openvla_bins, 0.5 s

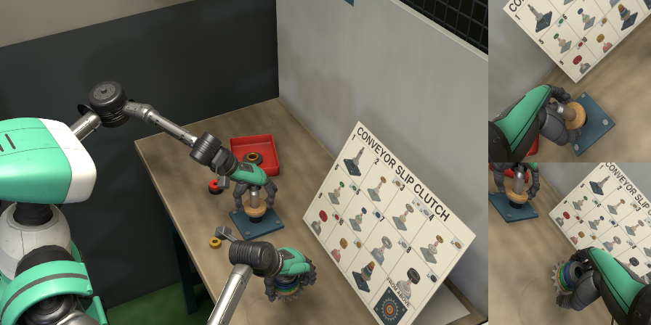R 89 267 1317, 7 77 63, 72 -48 51, 70, tips 14 6 124, 21 90 125, 4 90 126, -13 83 121, -28 86 109. L 27 108 1537, 6 77 63, -97 20 -15, 53, tips 15 -13 124, 24 -81 125, 6 -81 125, -10 -43 56, -22 -42 50. Base. Camera 1117, -6 -77 -63

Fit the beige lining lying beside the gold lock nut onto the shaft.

128 128 128 128 128 128 145 128 128 128 128 128 128 128 128 128 128 128 128 128 128 128 127 116 118 128 126 127 162 128 139 128 129 120 128 128 121 129 128 128 128 128 128 128 128 128 128
